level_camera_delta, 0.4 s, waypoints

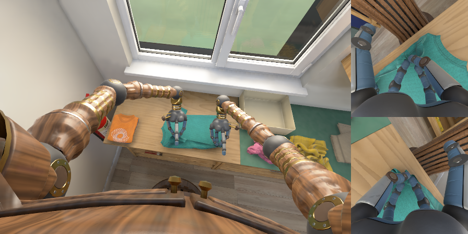R 285 1000 333, 0 73 -68, -100 0 -1, 0, tips 0 -10 179, 116 0 177, 0 10 180, -35 0 179. L 6 979 385, 0 73 -68, -100 0 0, 0, tips 0 8 181, 116 0 177, 0 -11 180, -35 0 179. Base. Camera 1896, 0 88 47, 100 0 0

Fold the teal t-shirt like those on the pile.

R500503506494500500501t500527481i500500500m500462470r499500501 L500518512494500501500t500470478i500500500m500539469r500500500 B500500500
